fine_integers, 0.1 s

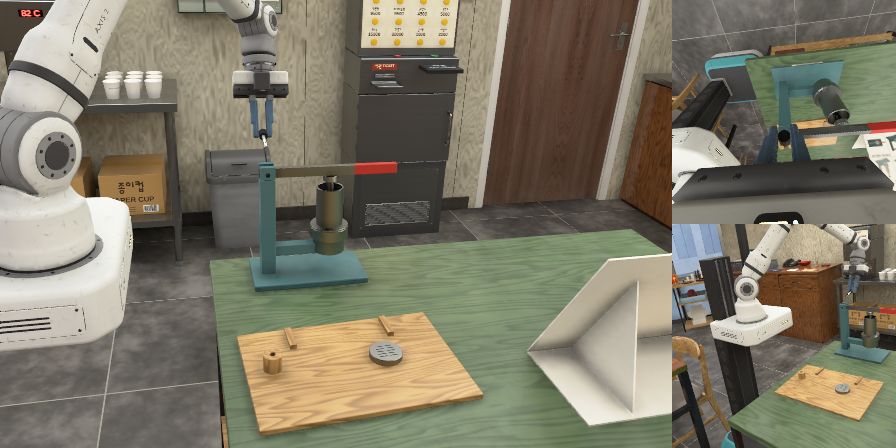R 430 351 1094, -2 -41 -91, 100 -2 -1, 16. Base. Camera 279 -923 1465, 22 88 -41, 97 -23 3
43049,35055,109431,20107,19724,-4434,1622,0,0,0

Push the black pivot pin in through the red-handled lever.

43087,36427,105522,19061,19054,-5849,0,21,1,-1
